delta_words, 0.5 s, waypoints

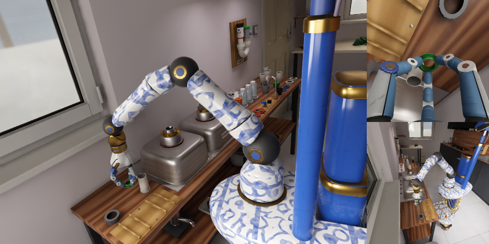R -308 596 788, -1 100 -1, -80 0 60, 28, tips 0 -20 146, 21 12 147, -20 12 147. Base. Camera 688, -6 42 91, 99 14 0

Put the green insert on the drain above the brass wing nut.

R right 101 up 111 away 134 cw 26 close 14t500508497i488493494m512493495 B500500500
